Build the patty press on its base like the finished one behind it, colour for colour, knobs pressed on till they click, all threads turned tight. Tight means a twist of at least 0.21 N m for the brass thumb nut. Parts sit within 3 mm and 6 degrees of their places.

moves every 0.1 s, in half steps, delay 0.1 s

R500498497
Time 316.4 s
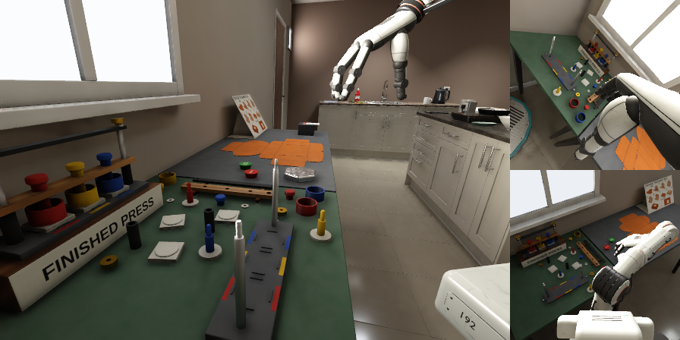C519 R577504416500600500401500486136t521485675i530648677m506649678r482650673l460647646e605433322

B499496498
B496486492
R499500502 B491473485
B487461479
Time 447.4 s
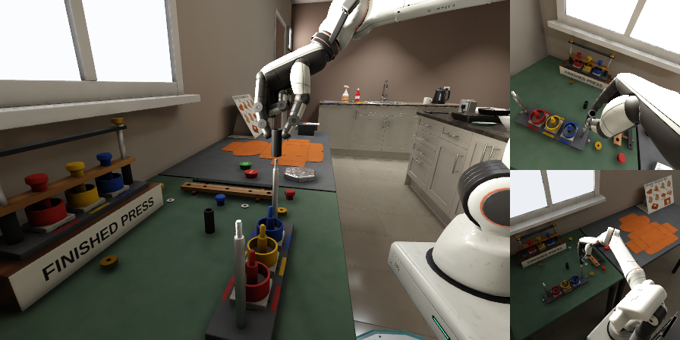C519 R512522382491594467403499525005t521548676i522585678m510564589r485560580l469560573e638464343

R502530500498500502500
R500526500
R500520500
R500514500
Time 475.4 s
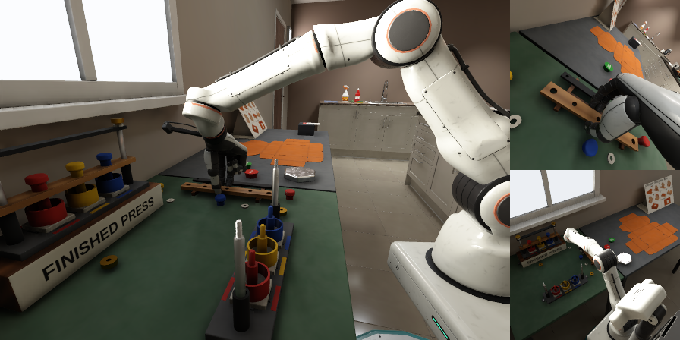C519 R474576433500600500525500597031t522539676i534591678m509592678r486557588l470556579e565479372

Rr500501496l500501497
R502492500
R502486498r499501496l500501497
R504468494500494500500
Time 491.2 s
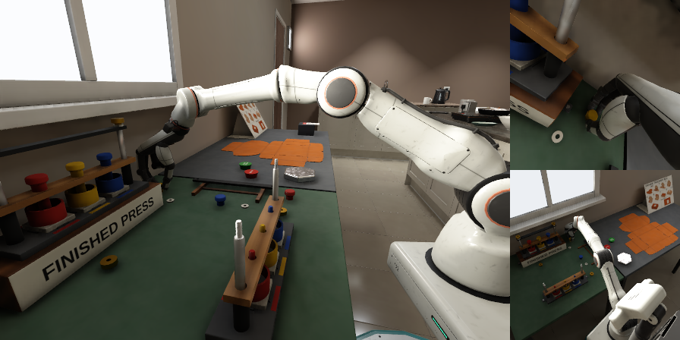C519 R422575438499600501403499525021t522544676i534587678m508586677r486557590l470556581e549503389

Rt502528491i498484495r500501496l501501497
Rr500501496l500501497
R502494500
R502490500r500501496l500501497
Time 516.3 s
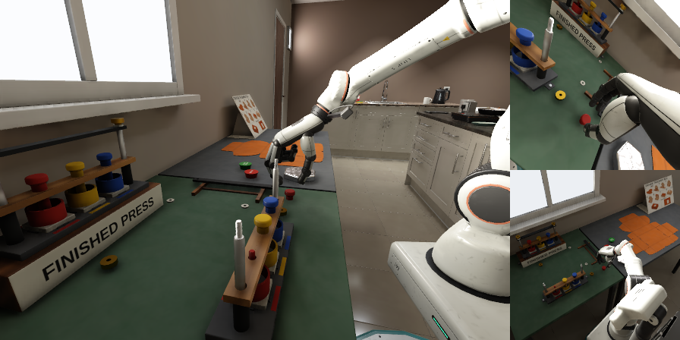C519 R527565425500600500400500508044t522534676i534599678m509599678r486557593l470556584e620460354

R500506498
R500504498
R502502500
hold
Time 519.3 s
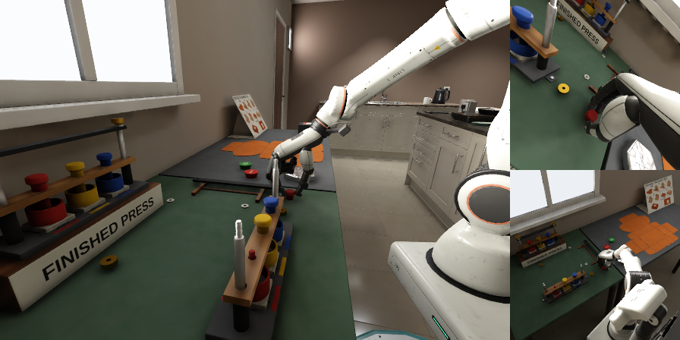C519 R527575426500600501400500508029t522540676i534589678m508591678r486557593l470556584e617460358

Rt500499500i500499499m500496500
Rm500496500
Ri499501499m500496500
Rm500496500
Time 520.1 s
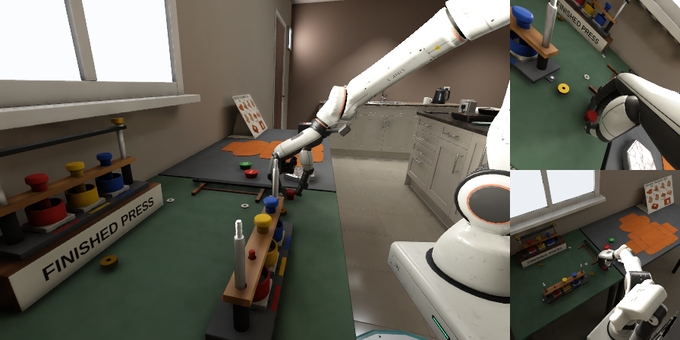C519 R527575426500600501400500508024t522541676i534587677m509585678r486557593l470556584e617460358

Rt501516496i499492498m500492497r500500496l501501496
Rt501518495i499491497m499491496r500500496l501501496
Rt501520495i498490497m499490496r500500496
Rt501521494i498489497m499489495r499501496l500501497
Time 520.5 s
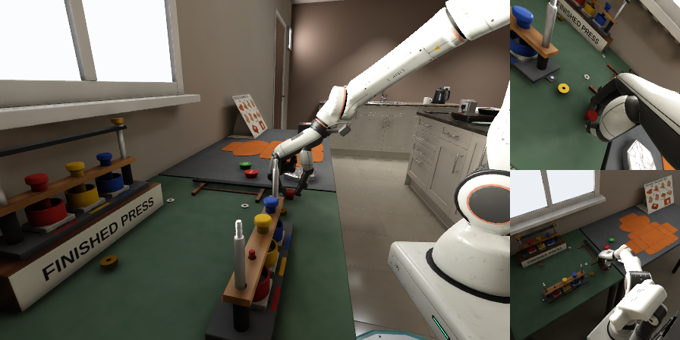C519 R527576426500600501400500508022t522542676i534586677m509585677r487557587l470557578e617460358

Rm500489496r499501496l500501497
R500496500r499501496l500501497
R500492500
R498480496t502522494r500502497l500501497
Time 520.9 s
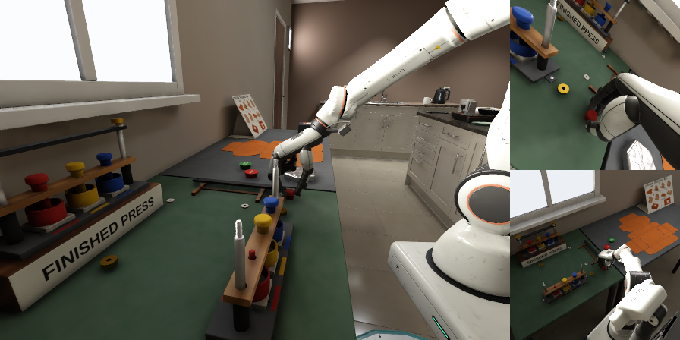C519 R527575426500600501400500508021t522542676i534586678m509584678r486557583l470558575e617460357

R493466490i498489496m499489495
R483448479t502523493i498488496l500501498
R470434468m499488495r499502499
R459424454t502527492i498487496m500487494
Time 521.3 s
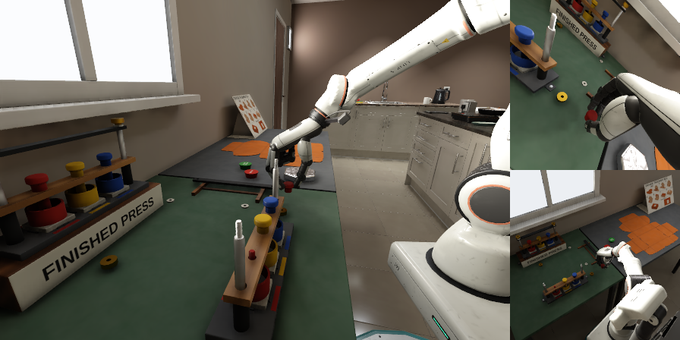C519 R524566422500600501400500508021t522542676i534586678m508584678r486559580l469559572e620460354

R451416447t502529491i497486495m500486494r499502499
R446414441
R446414441i497485495
R448420437
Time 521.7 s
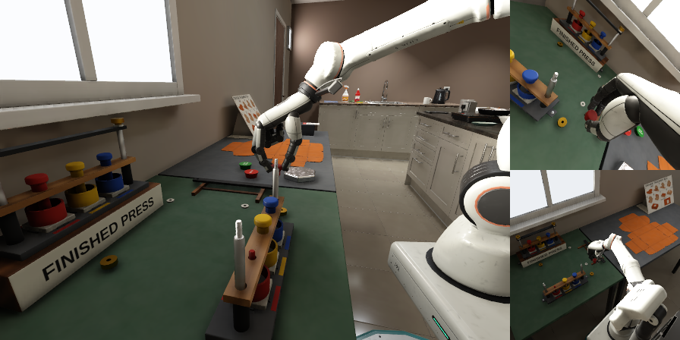C519 R513548410500600502400500509021t522543676i534586678m509584678r485561579l469559572e626461350

R450430429498498502500
R455446419
R460464408498500502500
R464480398
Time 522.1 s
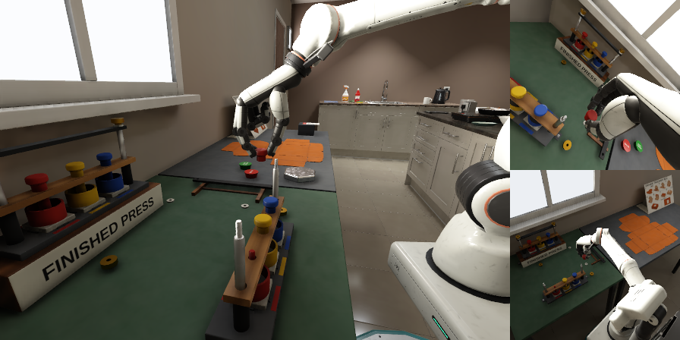C519 R504535396500600501400500508021t522543676i534586678m509584678r485561579l469559572e629461351

R467494392
R471504388
R477512389
R487518389
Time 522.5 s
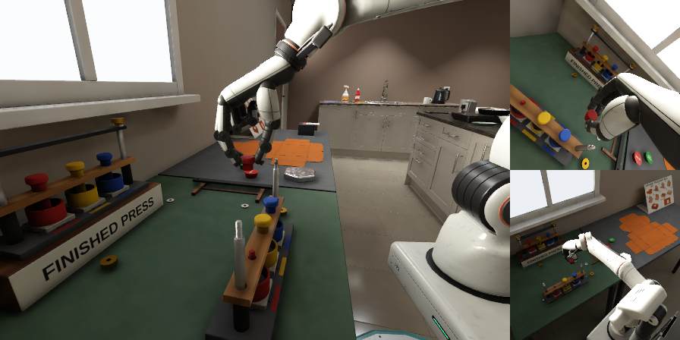C519 R495533370499600502400499508021t522543676i534586678m509584678r485561579l469559572e631461354

R499526388
R511532391
R518536395498500500500
R518536405
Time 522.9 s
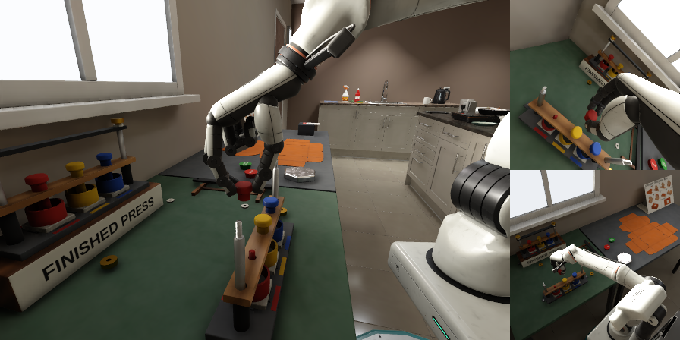C519 R495539345499600502400499508021t522543676i534586678m509584678r485561579l469559572e631461358

R515532423
R513526445
R508520471
R503516490
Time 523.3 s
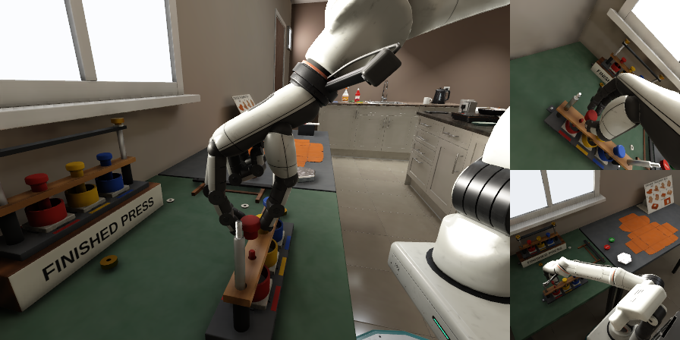C519 R498546330499600502400499508021t522543676i534586678m509584678r485561579l469559572e629461360

R502512500
R500508502
R500504502
R502502502
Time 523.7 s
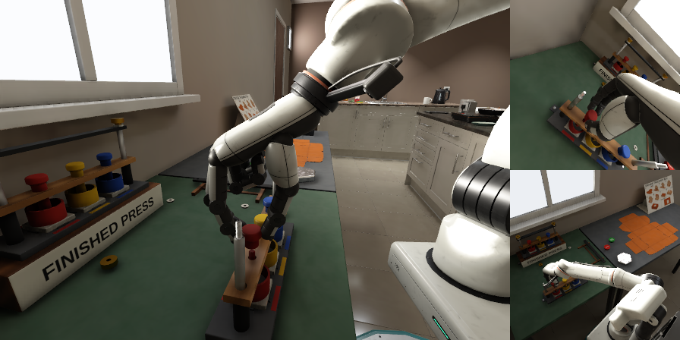C519 R498548329499600501400499508021t522543676i534586678m509584678r485561579l469559572e628461360

hold
R500500502
hold
hold
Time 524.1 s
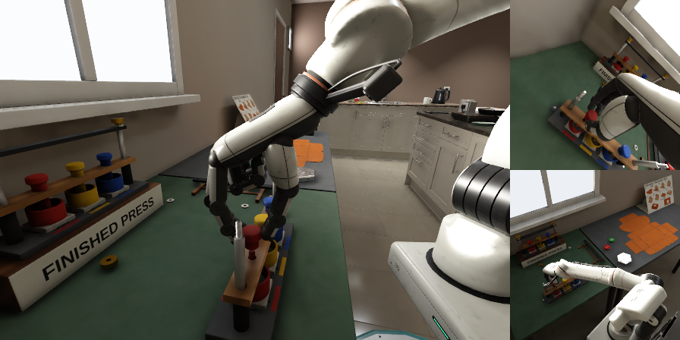C519 R498549329499600501400499508021t522543676i534586678m509584678r485561579l469559572e628461360

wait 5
R502502502
R504506504498500502500
R502512504496500502500
R502514504496500502500
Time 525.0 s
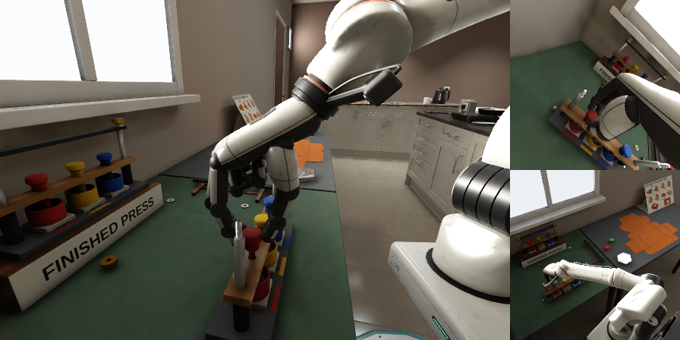C519 R498550329498600500400498508021t522543676i534586678m509584678r485561579l469559572e629461360

R502512504
R502506504
hold
hold
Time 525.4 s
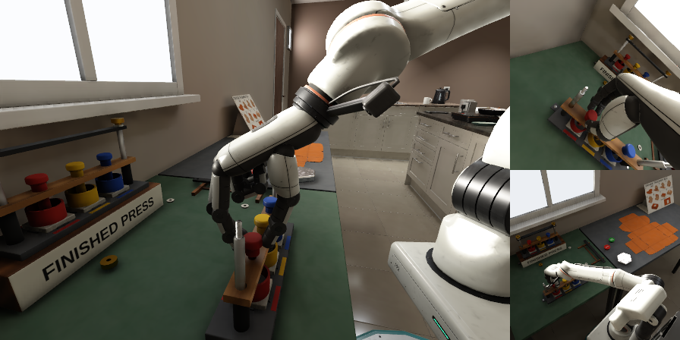C519 R498552330498600498400498508021t522543676i534586678m509584678r485561579l469559572e629461360

R500502500
R500506500
R502510502
R502514502
R502518502
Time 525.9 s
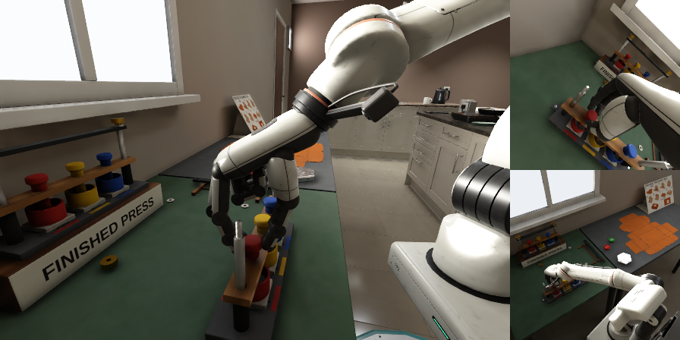C519 R498553330498600499400498508021t522543676i534586678m509584678r485561579l469559572e629461360

R502520502
R502522502
R502524502
hold
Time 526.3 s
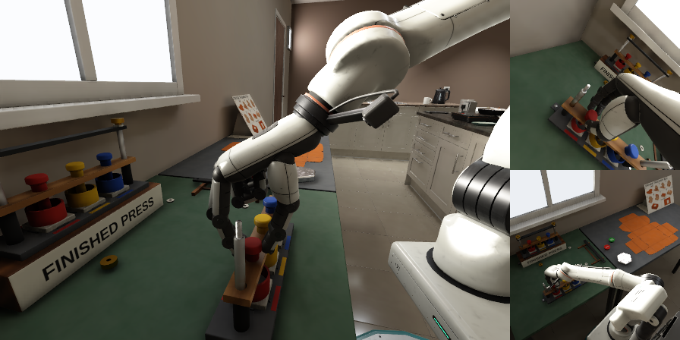C519 R498554329497600498400497508021t522543676i534586678m509584677r485561579l469559572e628461360

hold
R502516502t503533488i497484494m499485493
R502510502t503534488
R502504502
R502500502t502526492i498488496m500488495
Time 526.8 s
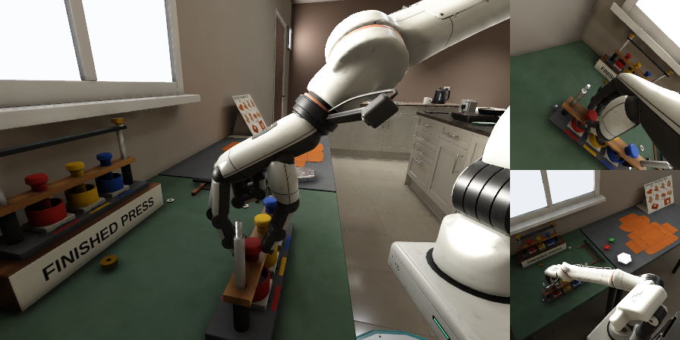C519 R498554329498600498400498508020t522543676i534586678m508584677r485561579l469559572e628461360

R502498502t501509498i499496499m500496498
Rt500499500i500501500m500501500
Rt500499500i500501500m500501500
Rt500498500i500501500m500501500
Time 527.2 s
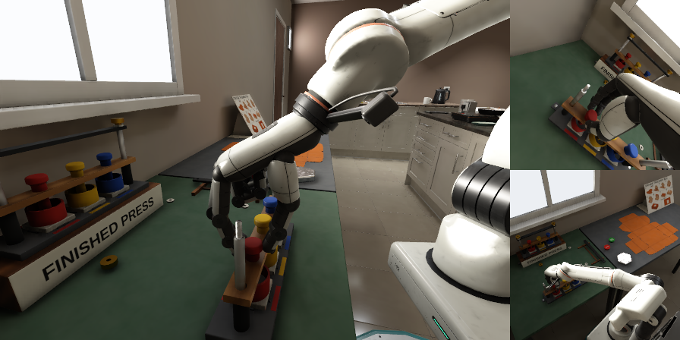C519 R498554330498600498400498508024t522541676i534588678m509585678r485561579l469559572e629461360

Rt500498500i500502500m500502500
Rt500495500i500507500m500507500r500499502l500499502
Rt500491500i499512500m500515500
Rt500493500i500509500m500512500r500497509l500499506
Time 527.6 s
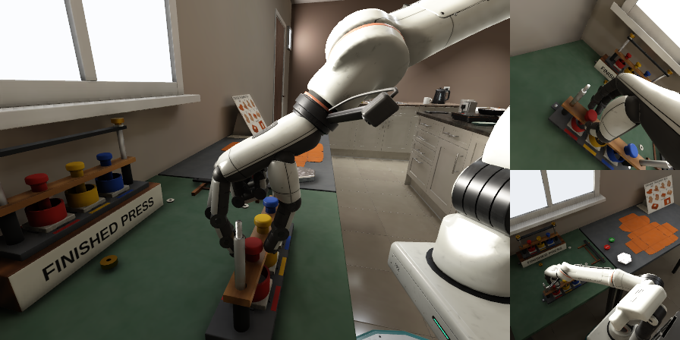C519 R498554330498600498400498508032t522538676i534592678m509590678r485560580l469559573e629461360

Rt500498500r500498506l502496506
Rm500501500l501498508
Rr500500503l501499505
Rr500500503l500501504
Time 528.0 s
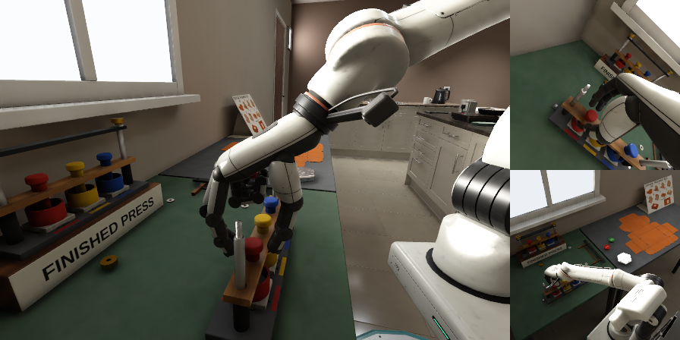C519 R498554330498600498400498508045t522533676i534599678m509600678r486558587l469556581e629461360

R500494502r500500503
R500484502r500500503l501500502
R502466504r500500503
R503452510500504500500t500502500i500497500m500497500r500499503l501499501
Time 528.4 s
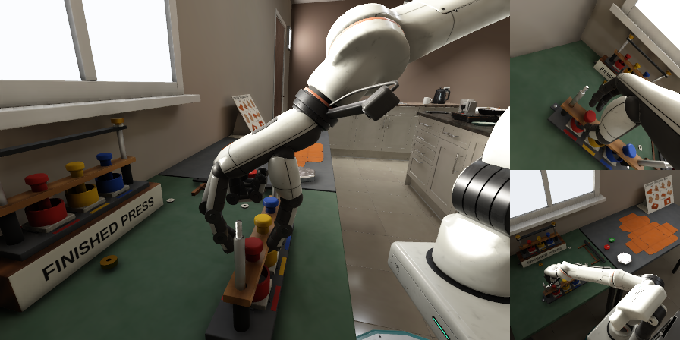C519 R498553330498600499400498508044t522534676i534599678m509600678r486558591l469556584e629461360

R500448530498514500500t500505500i500495500m500495500
R497456554498524498500i500495500m500495500
R493468581500534498500t500504500i500496500m500496500
R488484601502542498500m500499500
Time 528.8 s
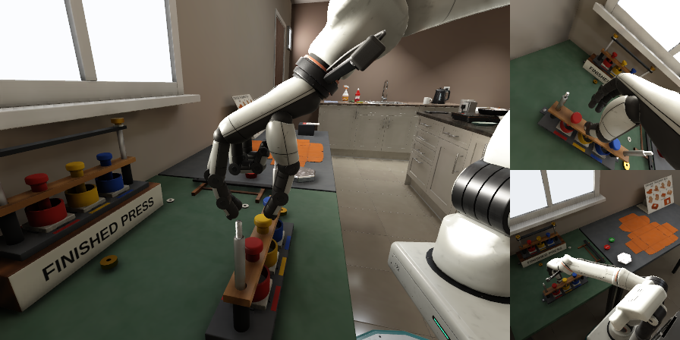C519 R498542338498600497402498521035t522538676i534594678m509595678r486557594l470555585e633462361

R485494609502546498500t500509498i499495499m500496499r500501497l500501497
R483496613502548498500t499500500i500499500m500499500r500501500l501500500
R481498613502548500500t500505499i499497499m500496499r500500499l500500499
R483498613504550500500t500497501i500502500m500501500r500500502l500500502
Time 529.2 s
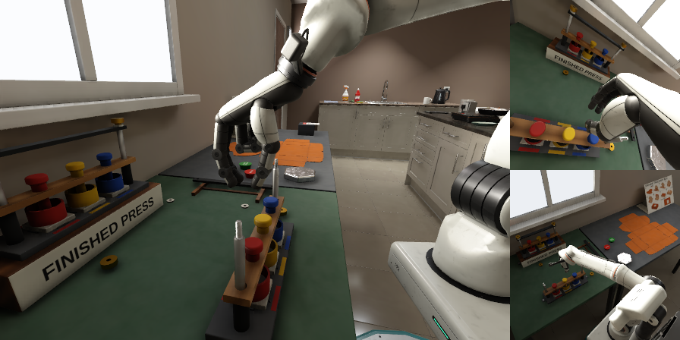C519 R495540362498600497415500553027t522543676i534591678m509592678r486557592l470556584e630461358

R483498613504548498500l500500501
R483498615504548498500
R483502615504548500500
R483504613504548500500
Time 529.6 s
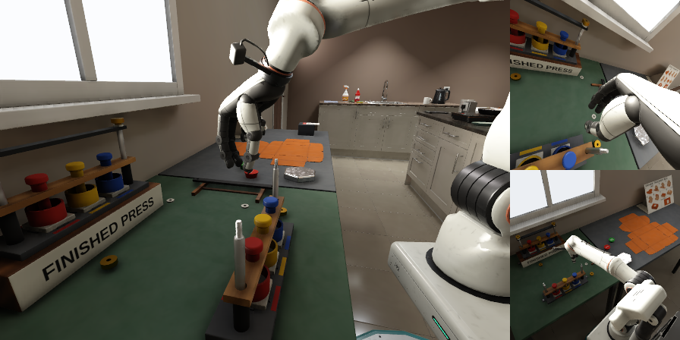C519 R491539387498600498440501580030t522541676i533592678m509593677r486557594l470555585e620460357

R483512609504548498500
R483520609504548498500
R484534605504544500500
R486546601504542500500
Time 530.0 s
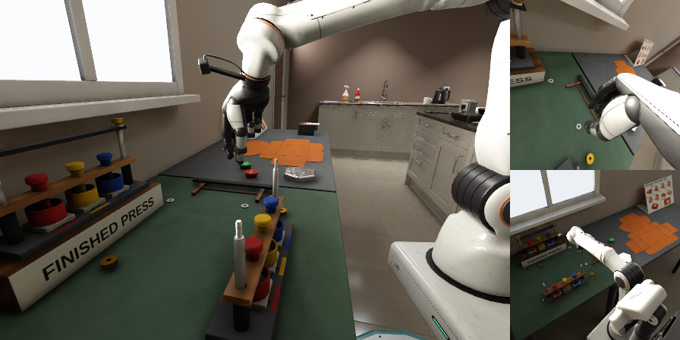C519 R488543411499600498472501596030t522541676i533593678m509593677r486557594l470555585e605461359

R486558595504540498500
R486564593504540498500
R488566591504538500500
R489564587504538500500
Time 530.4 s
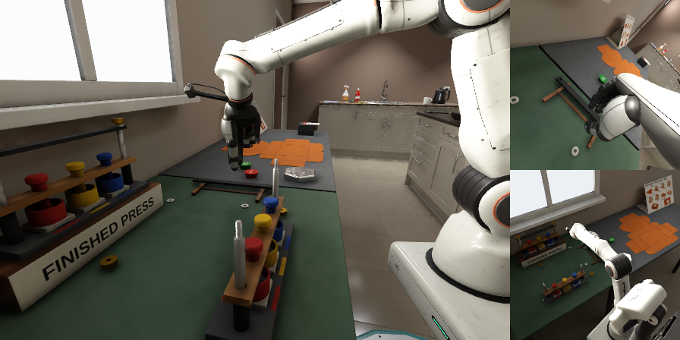C519 R485555432500600499502501600030t522541676i533593678m509593677r486557594l470555585e587466366

R490556573504532500500
R491546555502524500500
R496530532502512500500
R501518514502506500500
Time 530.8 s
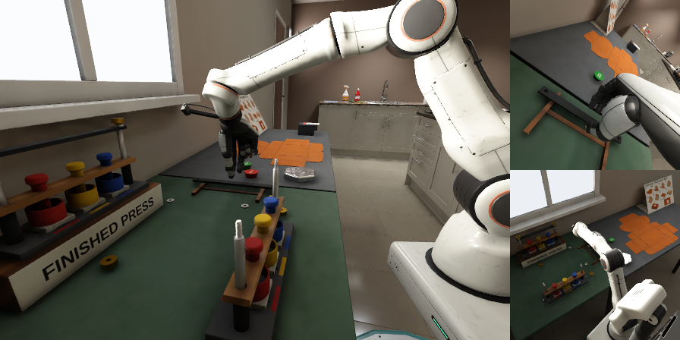C519 R482566445500600500522500597030t522541676i533593678m509593677r486557594l470555585e573474374

R500510504502502502500
R500508500
R502506498
hold
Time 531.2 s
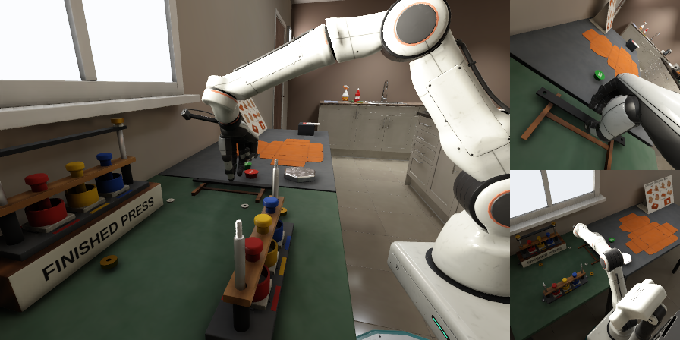C519 R482569448500600500525500597030t522541676i533593678m509593677r486557594l470555585e571476376

R502500500
hold
hold
hold
hold
hold
R502498498
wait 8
R502502500
R504510500
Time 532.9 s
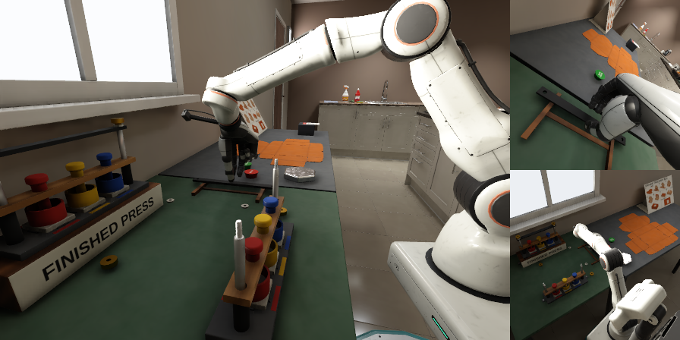C519 R482570447500600500525500597030t522541676i533593678m509593677r486557594l470555585e571476376

R504520500
R504526498
R502520498
R502512500
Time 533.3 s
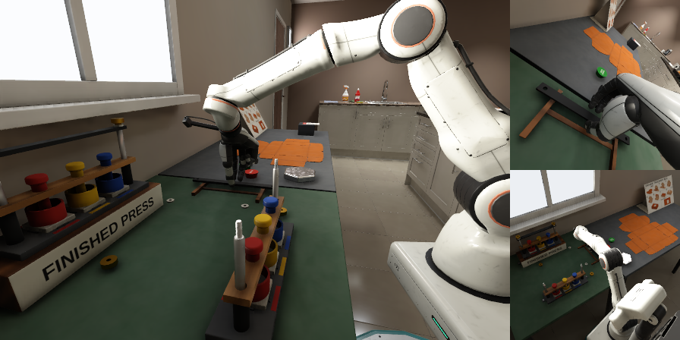C519 R483575447500600500525500597030t522541676i533593678m509593677r486557594l470555585e570476376

R502504500
hold
hold
Rt500505500i500497500m500496500
hold
